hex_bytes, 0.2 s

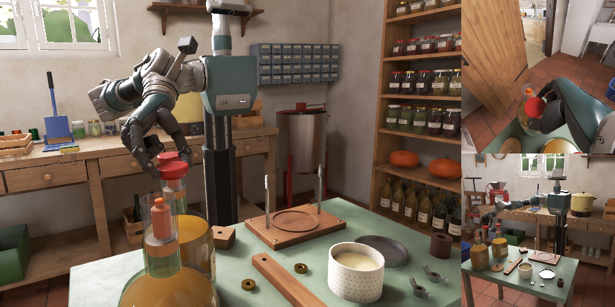R -100 128 456, 46 79 -40, -66 0 -75, 30, tips 15 16 124, 15 76 125, 6 45 63, -11 43 56, -22 41 51. Base. Camera 455, -1 24 97, 100 4 0

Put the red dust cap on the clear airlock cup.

7BE9BA7B8800800800D8E800800800800800800800800800800800800800800800800800800
